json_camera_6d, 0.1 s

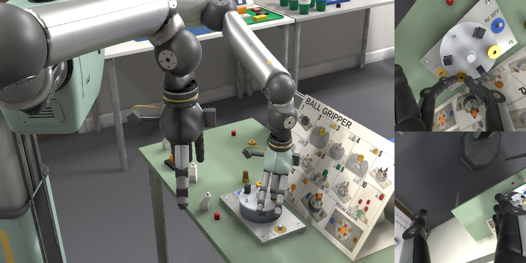R -21 80 934, 4 89 46, 5 -47 88, 126, tips 0 -75 145, 23 74 147, 0 74 147, -23 74 147. L 214 167 1399, 1 88 48, 33 -46 83, 10, tips 0 16 145, 23 -103 129, 0 -12 146, -23 -103 129. Base. Camera 897, -4 -89 -46
{"right": {"position": [-0.021, 0.080, 0.934], "rotation": [-0.998, 0.017, 0.063, 0.048, -0.465, 0.884], "gripper": 0.126, "thumb": [0.000, -0.075, 0.145], "index": [0.023, 0.074, 0.147], "middle": [0.000, 0.074, 0.147], "ring": [-0.023, 0.074, 0.147]}, "left": {"position": [0.214, 0.167, 1.399], "rotation": [-0.945, -0.151, 0.291, 0.328, -0.456, 0.828], "gripper": 0.010, "thumb": [0.000, 0.016, 0.145], "index": [0.023, -0.103, 0.129], "middle": [0.000, -0.012, 0.146], "ring": [-0.023, -0.103, 0.129]}, "base": [0.000, 0.000, 0.000]}

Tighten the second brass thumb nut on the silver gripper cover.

{"right": {"position": [-0.019, 0.080, 0.934], "rotation": [-0.998, 0.015, 0.063, 0.048, -0.465, 0.884], "gripper": 0.126, "thumb": [0.000, -0.075, 0.145], "index": [0.023, 0.074, 0.147], "middle": [0.000, 0.074, 0.147], "ring": [-0.023, 0.074, 0.147]}, "left": {"position": [0.215, 0.175, 1.407], "rotation": [-0.674, -0.352, 0.649, 0.739, -0.330, 0.588], "gripper": 0.015, "thumb": [0.000, 0.014, 0.145], "index": [0.023, -0.103, 0.129], "middle": [0.000, -0.019, 0.150], "ring": [-0.023, -0.102, 0.129]}, "base": [0.000, 0.000, 0.000]}
